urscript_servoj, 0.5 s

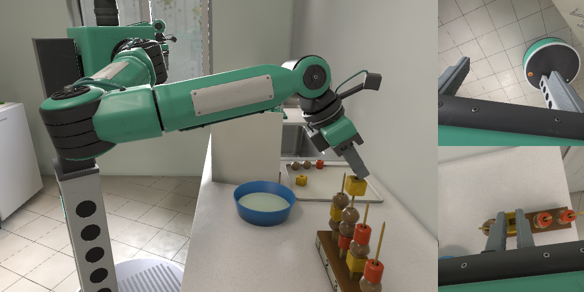R joints 101 128 -92 109 -104 65 17, 277 -789 1160, 47 -34 -82, -59 -81 0, 13. L joints 132 87 -117 111 98 -103 25, 442 514 1218, 0 0 -100, 0 -100 0, 110. Torso joints 760. Base. Camera -229 -1082 1409, 51 78 -36, 84 -55 -1
servoj([1.7712, 2.2424, -1.6013, 1.8987, -1.8229, 1.1387, 0.3040]) # right
rq_move(224) # right
servoj([2.3099, 1.5132, -2.0492, 1.9447, 1.7055, -1.7976, 0.4374]) # left
rq_move(0) # left
set_torso([0.760])
set_base([0.000, 0.000, 0.0000])

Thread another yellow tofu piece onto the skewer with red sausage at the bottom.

servoj([1.7704, 2.2466, -1.6519, 1.8969, -1.8424, 1.0902, 0.3117]) # right
servoj([2.3088, 1.5135, -2.0503, 1.9456, 1.7045, -1.7960, 0.4378]) # left
set_base([0.000, 0.000, 0.0001])
